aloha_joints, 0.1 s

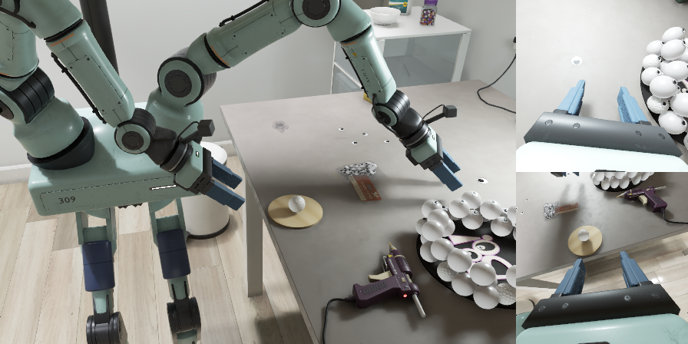R joints -50 39 -5 131 143 26 -4, 192 226 105, 11 76 -64, 99 -13 1, 64. L joints 61 29 -13 100 143 22 34, 160 744 41, 35 64 -69, 87 -49 0, 60. Torso joints 288. Camera 953 92 635, -82 20 -53, 23 97 0
[1.058, 0.515, -0.236, 1.739, 2.492, 0.376, 0.593, 0.64, -0.865, 0.678, -0.091, 2.292, 2.496, 0.451, -0.066, 0.68, 0.288]

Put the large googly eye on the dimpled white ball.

[1.074, 0.547, -0.229, 1.664, 2.501, 0.330, 0.632, 0.47, -0.865, 0.678, -0.091, 2.291, 2.496, 0.450, -0.066, 0.68, 0.288]
